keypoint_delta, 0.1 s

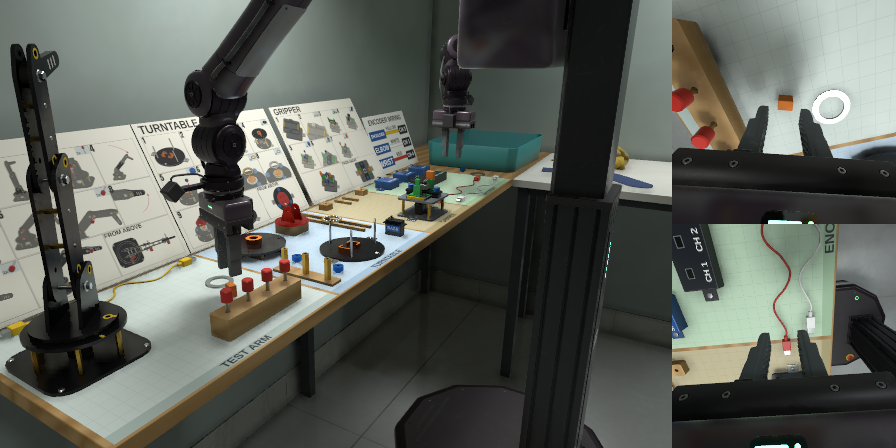R 331 256 1474, 0 100 0, 83 0 -56, 29. L -186 328 815, 0 100 0, -59 0 81, 33. Base. Camera 387, 0 30 95, 100 1 0

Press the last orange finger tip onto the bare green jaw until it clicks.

R500500500 L499518501 B500500500
